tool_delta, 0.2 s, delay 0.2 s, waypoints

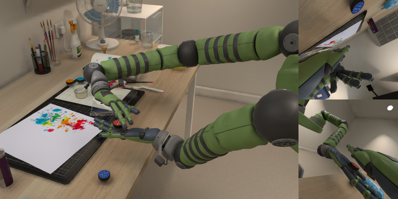R -93 569 771, 23 81 -54, 32 -58 -74, 31, tips 63 122 84, 27 162 112, 4 174 119. L -90 455 755, -53 -83 20, 72 -56 -40, 31, tips 62 -122 85, 27 -162 112, 4 -174 118. Camera 646, 0 50 87, 100 -1 0

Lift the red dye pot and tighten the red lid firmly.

R500495508500500501501t501499501i500500500m500500500 L499500500500499500501t501500500i500500500m500500500
